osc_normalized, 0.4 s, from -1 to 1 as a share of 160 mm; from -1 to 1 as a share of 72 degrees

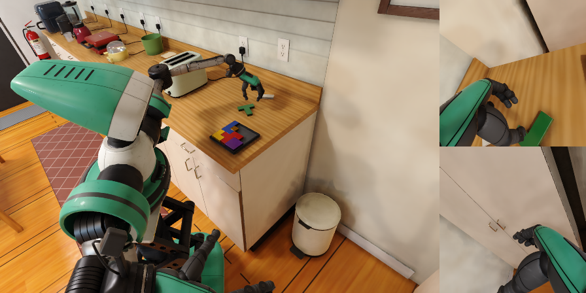R 361 -349 330, 65 68 -36, 69 -72 -12, 96, tips 15 -12 123, 21 106 124, 4 106 125, -13 107 122, -28 104 102. L 451 565 83, 0 0 -100, -97 23 0, 42, tips 15 -18 124, 24 -75 125, 6 -76 125, -10 -40 66, -21 -39 59. Base. Camera 380 -525 737, -9 75 -66, 99 2 -11

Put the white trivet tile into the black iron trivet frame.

[0.000, 0.000, 0.000, 0.000, 0.000, 0.000, -1.00, 0.000, 0.000, 0.000, 0.000, 0.000, 0.000, 0.000, 0.000, 0.000, 0.000, 0.000, 0.000, 0.000, 0.000, 0.000, 0.131, 0.191, -0.013, -0.002, -0.003, 0.290, 0.11, 0.000, 0.000, 0.000, 0.000, 0.000, 0.000, 0.000, 0.000, 0.000, 0.000, 0.000, 0.000, 0.000, 0.000, 0.000, 0.000, 0.000, 0.000]
